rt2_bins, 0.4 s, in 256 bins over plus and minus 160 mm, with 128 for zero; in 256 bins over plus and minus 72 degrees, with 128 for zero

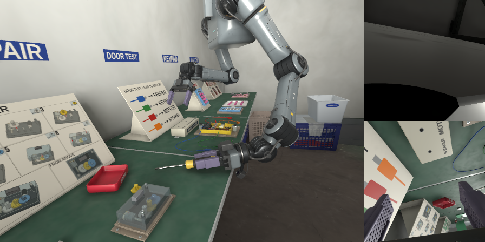R 291 49 160, 35 51 -79, -82 58 0, 94. L 244 467 28, 99 -5 -13, 5 100 0, 36. Base. Camera 309 1042 320, -3 -97 -25, -100 5 -7

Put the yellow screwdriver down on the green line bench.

0 128 128 128 128 128 128 0 128 128 124 128 127 128 115 128 128 128
